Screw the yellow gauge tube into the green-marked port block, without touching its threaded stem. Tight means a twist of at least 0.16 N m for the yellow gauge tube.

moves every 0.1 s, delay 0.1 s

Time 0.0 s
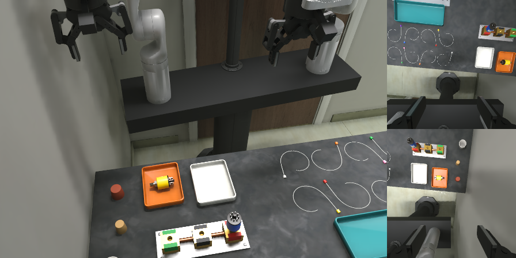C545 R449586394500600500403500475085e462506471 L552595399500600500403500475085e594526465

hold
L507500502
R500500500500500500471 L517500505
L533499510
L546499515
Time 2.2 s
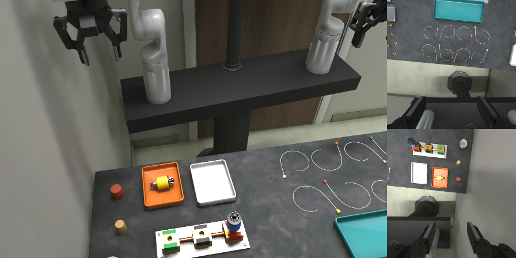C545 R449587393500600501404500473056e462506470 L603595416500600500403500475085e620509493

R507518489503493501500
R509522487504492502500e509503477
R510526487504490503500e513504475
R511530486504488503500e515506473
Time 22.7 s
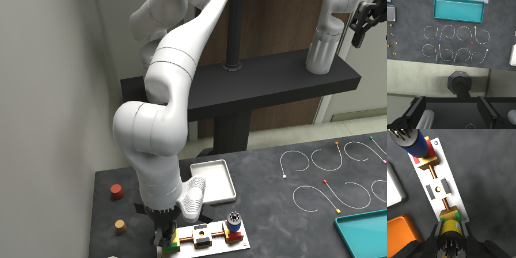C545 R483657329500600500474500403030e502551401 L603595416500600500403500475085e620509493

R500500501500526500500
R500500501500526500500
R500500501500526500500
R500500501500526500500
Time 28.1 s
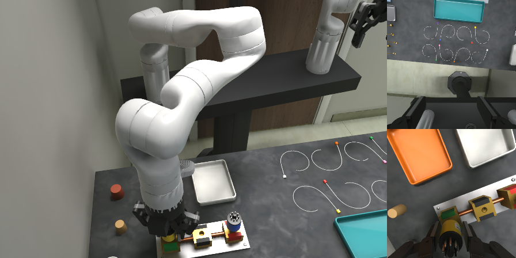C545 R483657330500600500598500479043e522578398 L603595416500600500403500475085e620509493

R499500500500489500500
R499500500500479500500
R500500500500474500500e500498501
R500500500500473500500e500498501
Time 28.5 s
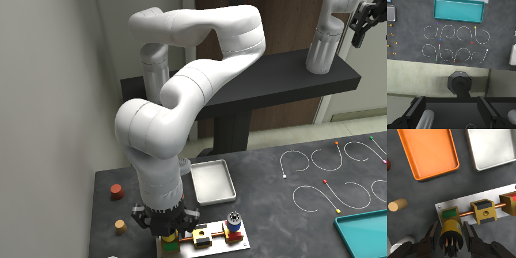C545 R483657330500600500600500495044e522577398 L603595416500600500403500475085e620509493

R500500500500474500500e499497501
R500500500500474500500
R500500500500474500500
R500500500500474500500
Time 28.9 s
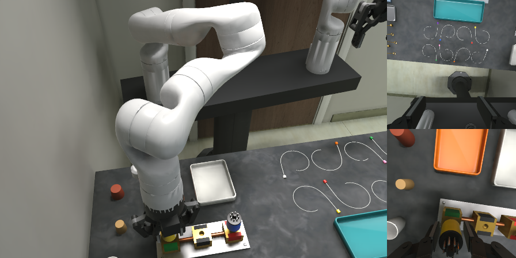C545 R483657330500600500593500535043e522576398 L603595416500600500403500475085e620509493

R500500500500474500500
R500500500500474500500
R500500500500474499500
R500500500500474500500e498497500
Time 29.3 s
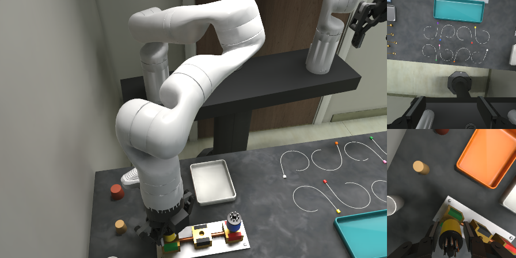C545 R483657330500600500572500570043e521574399 L603595416500600500403500475085e620509493

R500500500500474500500e499498501
R501500500500473500500e499496501
R499500500500474500500e498495501
R500499500500474500500
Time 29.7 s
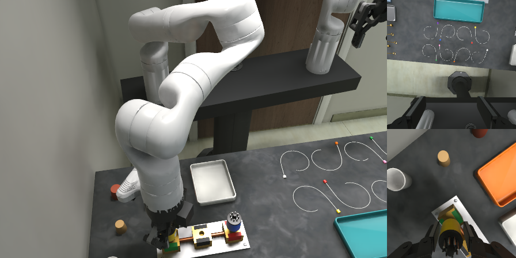C545 R483657330500600500538500592043e520572399 L603595416500600500403500475085e620509493

R501500500500474500500
R500499500500474500500
R499500500500474500500
R500500500500474500500
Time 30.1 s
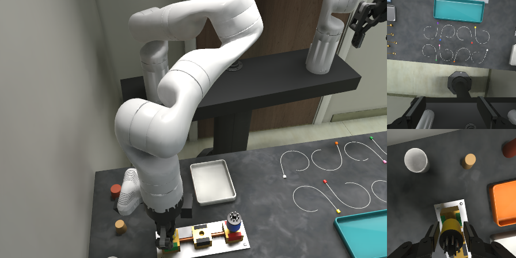C545 R483657330500600500499500600043e519569399 L603595416500600500403500475085e620509493

R500500500500474500500
R500500500500474500500
R500500500500474500500
R500500500500474500500e498498500
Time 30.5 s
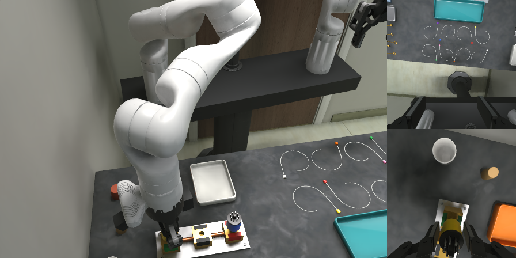C545 R483657330500600500459500591043e517566400 L603595416500600500403500475085e620509493

R500500500500474500500
R500500500500473501500
R500500500500474501500
R500499500500474500500
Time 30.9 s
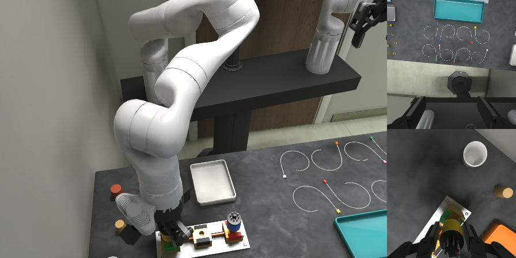C545 R483657330500600500426500567044e516564400 L603595416500600500403500475085e620509493

R500500500500474500500
R500500500500474500500
R501500500500474500500
R499499500500474500500
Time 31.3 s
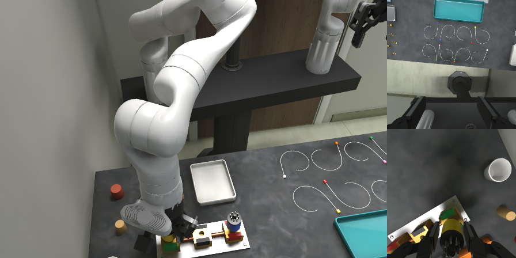C545 R483657330500600500406500533043e514561400 L603595416500600500403500475085e620509493

R500499500500474500500
R500501500500474500500
R501500500500473500500
R499500500500474501500
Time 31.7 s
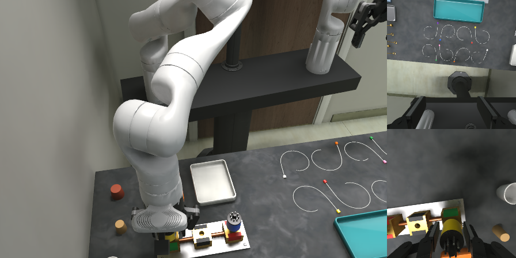C545 R483657330501600500400501493043e511559401 L603595416500600500403500475085e620509493

R500499500500474500500e497497500
R500500500500474500500
R499500500500474500500
R500500500500474500500
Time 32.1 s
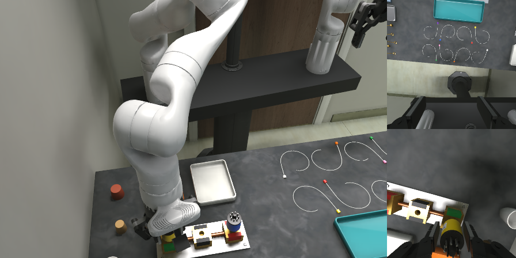C545 R483657330500600500411500454044e509557401 L603595416500600500403500475085e620509493

R500500500500474501500
R501500500500474500500
R501500500500474500500
R499500500500474500500
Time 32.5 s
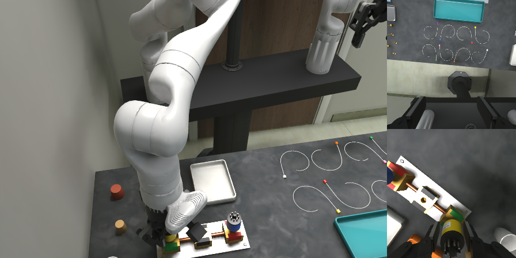C545 R483657330500600500437500422044e506554401 L603595416500600500403500475085e620509493

R501500500500474500500
R500500500500474500500
R500499500500474500500
R499499500499474500500
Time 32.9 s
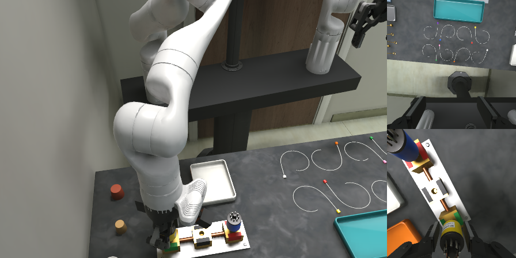C545 R483657330500600500473501404043e503552401 L603595416500600500403500475085e620509493

R500500500499474500500
R500500501500474500500
R500500500500474500500
R499500499500474500500
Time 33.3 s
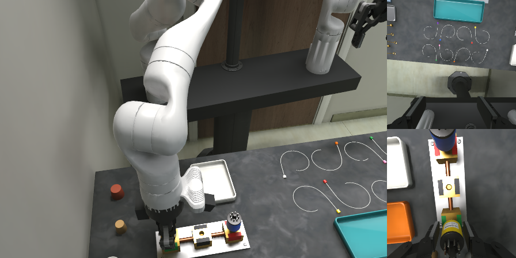C545 R483657330500600500513500401043e500549401 L603595416500600500403500475085e620509493

R500500500500474500500
R501500500500474500500
R500500500500474500500
R500500500500475500500
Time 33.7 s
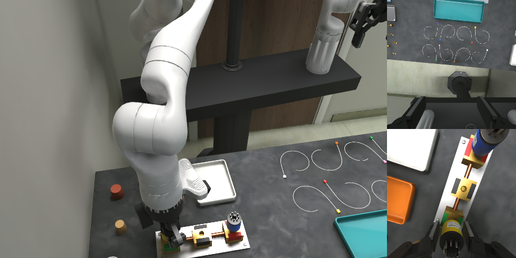C545 R483657330500600500551500414044e497548401 L603595416500600500403500475085e620509493

R500499500500485500500
hold
hold
R500501500500500500460
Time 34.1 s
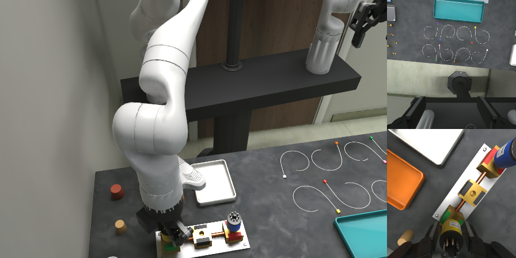C545 R483657330500600500570500429043e494547401 L603595416500600500403500475085e620509493

R500501500500500500460
R500501500500500500460
R500500500
R500500500500500500468
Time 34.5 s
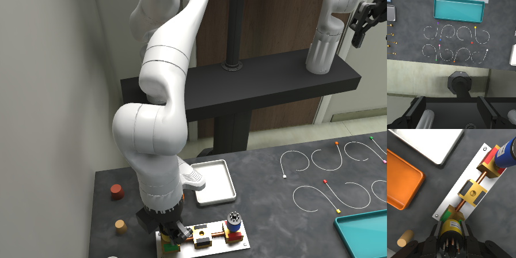C545 R483657330500600500570500429031e494547401 L603595416500600500403500475085e620509493

hold
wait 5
R500500500500512500500
R500500500500523500500
R500500500500526500500
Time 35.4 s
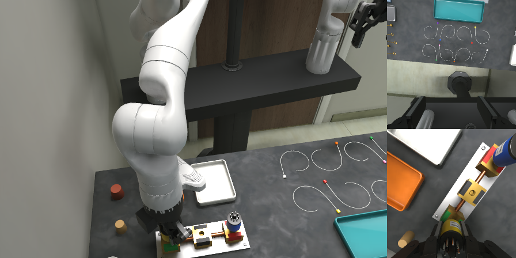C545 R483657330500600500565500424030e495547401 L603595416500600500403500475085e620509493

R500500500500526500500e512505501
R500500500500527500500
R500500500500527500500
R500500500500526500500
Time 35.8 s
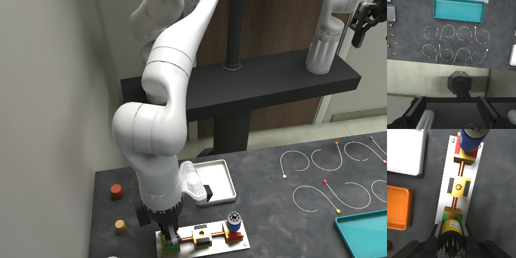C545 R483657329500600500529500404030e499549401 L603595416500600500403500475085e620509493

R500500500500526500500
R500500500500526500500
R500500500500526500500
R500500500500526500500
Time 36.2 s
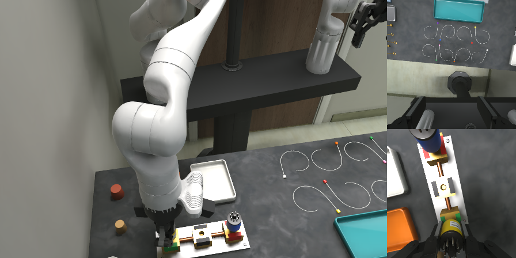C545 R483657329500600500489500401030e502551401 L603595416500600500403500475085e620509493

R500500501500526500500
R500500501500526500500
R500500501500526500500
R500500501500526500500
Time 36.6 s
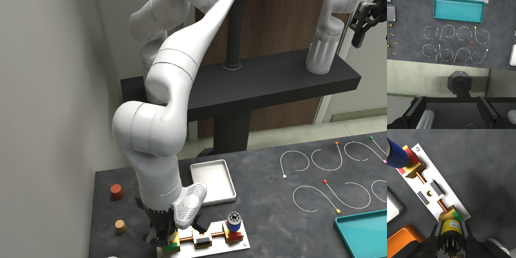C545 R483657329500600500451500413030e505553401 L603595416500600500403500475085e620509493

R500500501500527500500
R500500501500527500500
R500500501500526500500
R500500501500526500500
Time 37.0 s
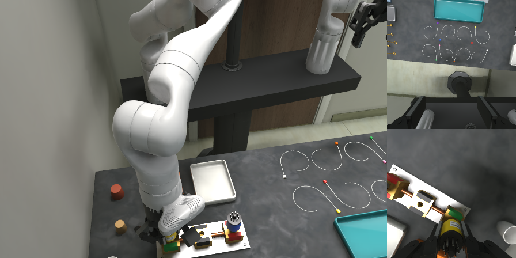C545 R483657329500600500420500440030e508555401 L603595416500600500403500475085e620509493

R501500501501526500500
R501500501501526500500
R501500501500526500500
R500500501500526500500
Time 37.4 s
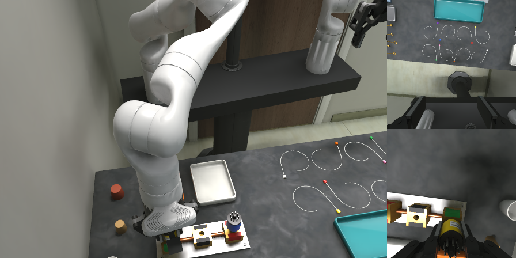C545 R483657329500600500403500476030e510558401 L603595416500600500403500475085e620509493

R501500501500526500500e507509499
R501500501500526500500
R501500501500526500500
R501500501501526500500
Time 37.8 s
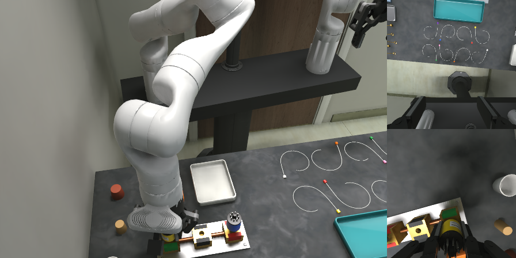C545 R483657329500600500401500517030e513561400 L603595416500600500403500475085e620509493

R501500501501526500500
R501500501500526500500
R501500501500526500500
R501500501500526500500
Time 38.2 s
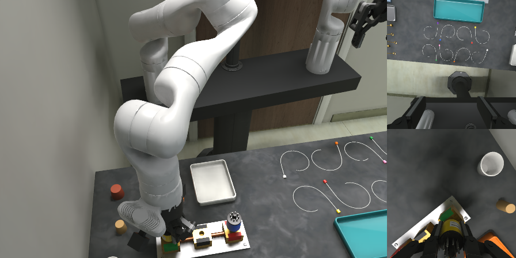C545 R483657329500600500416500554030e515563400 L603595416500600500403500475085e620509493

R501500501500526500500
R501500501500526500500
R501500501500526500500
R501500501500527500500e505508499
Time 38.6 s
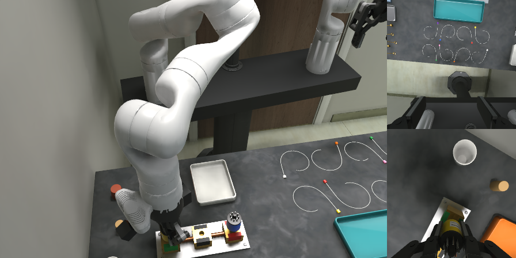C545 R483657329500600500444500583030e517565400 L603595416500600500403500475085e620509493

R501500501500526500500e505509498
R501500500500526500500
R501500500500526500500
R501500500500526500500
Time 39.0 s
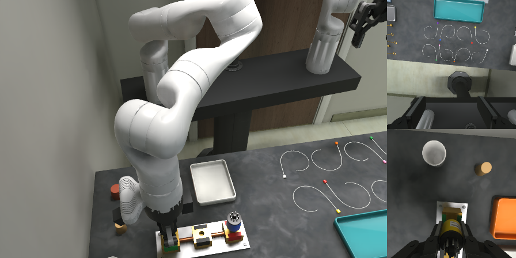C545 R483657329500600500482500598030e518569399 L603595416500600500403500475085e620509493

R501500500500526500500
R501500500500526500500
R501500500500526500500
R501500500500526500500
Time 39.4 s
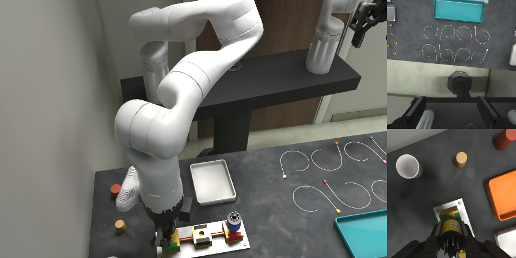C545 R483657329500600500522500597030e519571399 L603595416500600500403500475085e620509493

R501500500500526500500
R501500500500527500500e504507499
R501500500500527500500e504508499
R501500500500526500500e503506499
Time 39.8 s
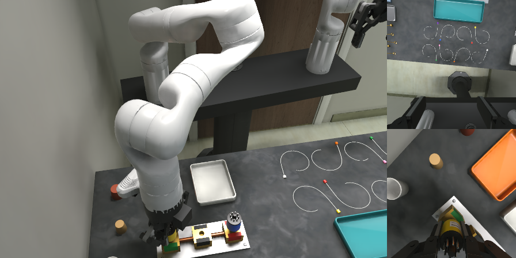C545 R483657330500600500559500580030e520573398 L603595416500600500403500475085e620509493

R501500500500526500500e502505499
R501500500500526500500e502505500
R501500500500526500500e502505500
R501500500500526500500e502504500
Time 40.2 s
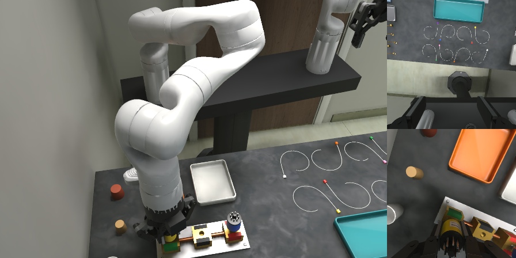C545 R483657330500600500586500550030e521576398 L603595416500600500403500475085e620509493

R501500500500526500500e502504500
R501500500500526500500e502505500
R501500500500526500500e502505500
R501500500500526500500e502504500
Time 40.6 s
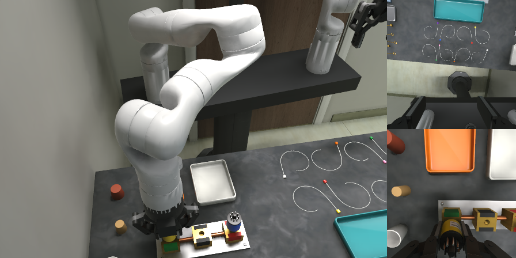C545 R483657330500600500599500512030e522578398 L603595416500600500403500475085e620509493

R501500500500524500500e502504500
R501500500500515500500
hold
hold
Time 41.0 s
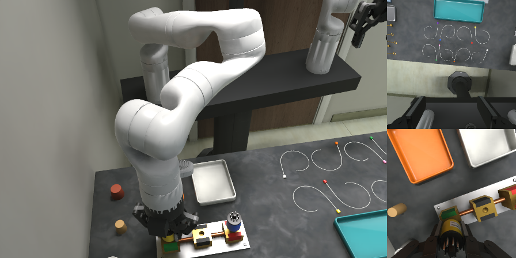C545 R483657330500600500598500479030e522579397 L603595416500600500403500475085e620509493

R501500500500500500513
hold
hold
hold
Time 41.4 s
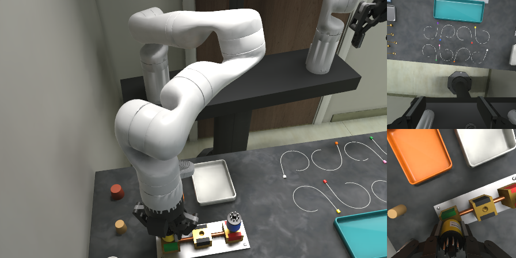C545 R483657330500600500597500478030e522579397 L603595416500600500403500475085e620509493

hold
hold
hold
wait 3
R498500500500499500500
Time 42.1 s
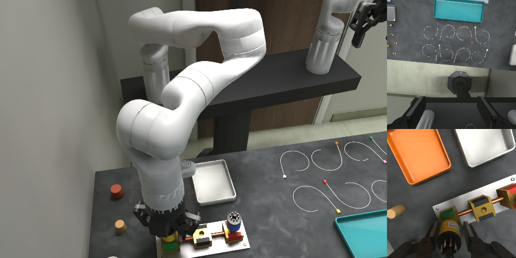C545 R483657330500600500598500478043e523579397 L603595416500600500403500475085e620509493

R499500500500490500500
R499500500500480500500
R499500500500475500500
R499500500500474500500
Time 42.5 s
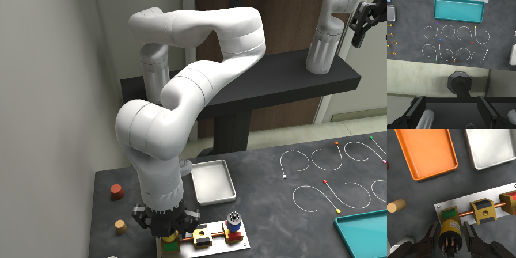C545 R483657330500600500600500494043e522578397 L603595416500600500403500475085e620509493

R500500500500474500500
R500499500500474500500e500497501
R500499500500473500500e500498501
R500500500500474500500
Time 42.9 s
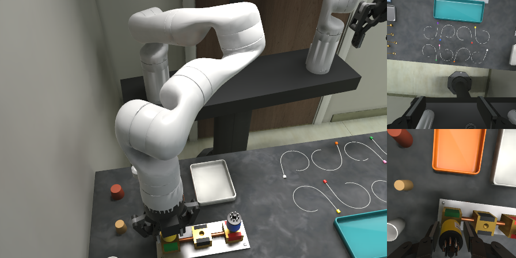C545 R483657330500600500594500533044e522576398 L603595416500600500403500475085e620509493

R500501500500474500500
R500500500500474500500
R500500500500474500500
R500500500500474500500
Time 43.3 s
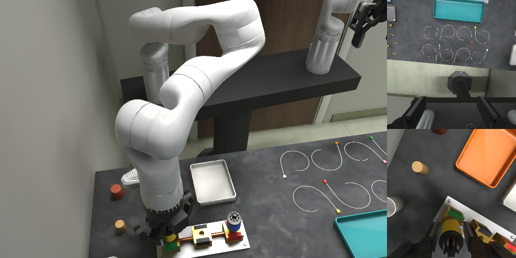C545 R483657330500600500573500568043e521574398 L603595416500600500403500475085e620509493

R500500500500474500500
R500499500500474500500
R500500501500473500500e499497500
R500500500500474500500
